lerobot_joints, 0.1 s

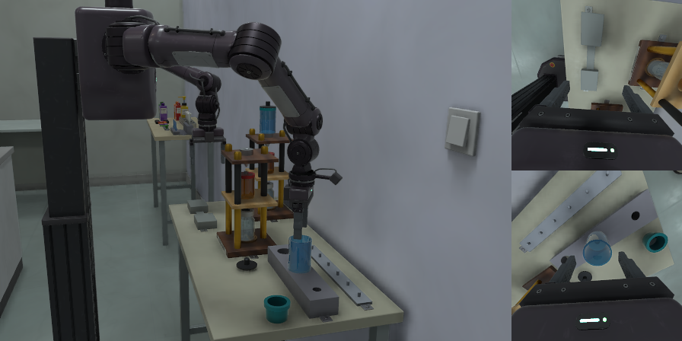R joints 91 40 -126 89 -55 1 -12, 485 -247 161, 0 0 -100, -49 -87 0, 81. L joints 89 81 -113 120 -69 -12 37, 341 346 223, 0 0 -100, 100 1 0, 101. Torso joints 858. Base. Camera 56 -1367 602, 26 94 -23, 97 -26 1
{"right_j1.pos": 90.8, "right_j2.pos": 40.5, "right_j3.pos": -125.7, "right_j4.pos": 89.0, "right_j5.pos": -54.5, "right_j6.pos": 1.2, "right_j7.pos": -11.9, "right_grip.pos": 73, "left_j1.pos": 89.3, "left_j2.pos": 81.3, "left_j3.pos": -113.3, "left_j4.pos": 120.4, "left_j5.pos": -68.7, "left_j6.pos": -12.2, "left_j7.pos": 37.3, "left_grip.pos": 91, "t1.pos": 858.1, "forward.pos": 0.0, "left.pos": 0.0, "turn_left.pos": 0.0}

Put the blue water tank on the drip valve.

{"right_j1.pos": 89.3, "right_j2.pos": 39.9, "right_j3.pos": -125.8, "right_j4.pos": 87.7, "right_j5.pos": -53.5, "right_j6.pos": 0.9, "right_j7.pos": -12.3, "right_grip.pos": 73, "left_j1.pos": 89.3, "left_j2.pos": 81.3, "left_j3.pos": -113.3, "left_j4.pos": 120.4, "left_j5.pos": -68.7, "left_j6.pos": -12.2, "left_j7.pos": 37.3, "left_grip.pos": 91, "t1.pos": 858.0, "forward.pos": -0.1, "left.pos": -0.1, "turn_left.pos": 0.0}
